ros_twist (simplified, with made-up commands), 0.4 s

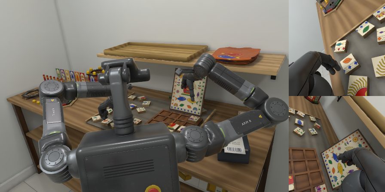R 450 -321 1012, 17 2 -98, 98 9 18, 96, tips 15 -12 123, 21 106 124, 4 106 125, -13 107 122, -28 104 102. L 555 81 872, -1 3 -100, -64 -77 -2, 54, tips 15 -13 124, 24 -81 125, 6 -81 126, -10 -40 66, -22 -39 60. Base. Camera -518 -19 1450, 91 -8 -40, -13 -99 -9

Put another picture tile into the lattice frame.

right_twist: {linear: {x: 0.000, y: -0.001, z: 0.000}, angular: {x: 0.00, y: 0.00, z: 0.00}}
right_gripper: {position: 0.096}
right_thumb: {thumb_x: 0.000, thumb_y: 0.000, thumb_z: 0.000}
right_index: {index_x: 0.000, index_y: 0.000, index_z: 0.000}
right_middle: {middle_x: 0.000, middle_y: 0.000, middle_z: 0.000}
right_ring: {ring_x: 0.000, ring_y: 0.000, ring_z: 0.000}
right_little: {little_x: 0.000, little_y: 0.000, little_z: 0.000}
left_twist: {linear: {x: -0.092, y: -0.171, z: -0.021}, angular: {x: -0.07, y: -0.03, z: -0.11}}
left_gripper: {position: 0.053}
left_thumb: {thumb_x: 0.000, thumb_y: 0.000, thumb_z: 0.000}
left_index: {index_x: 0.000, index_y: 0.000, index_z: 0.000}
left_middle: {middle_x: 0.000, middle_y: 0.000, middle_z: 0.000}
left_ring: {ring_x: 0.000, ring_y: 0.000, ring_z: 0.000}
left_little: {little_x: 0.000, little_y: 0.000, little_z: 0.000}
cmd_vel: {linear: {x: 0.000, y: 0.000}, angular: {z: 0.000}}
